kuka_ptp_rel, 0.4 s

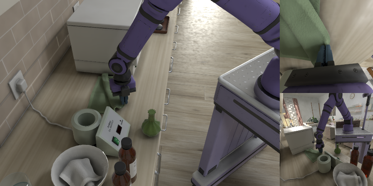R joints 32 50 -10 103 17 29 53, 703 -458 24, 0 1 -100, -96 29 1, 3. Camera 1108 229 772, -43 -61 -67, -81 58 0

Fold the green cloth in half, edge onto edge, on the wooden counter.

PTP_REL {A1 4.06, A2 0.31, A3 3.88, A4 -9.45, A5 1.31, A6 14.19, A7 -2.86}
GRIP(0.0)
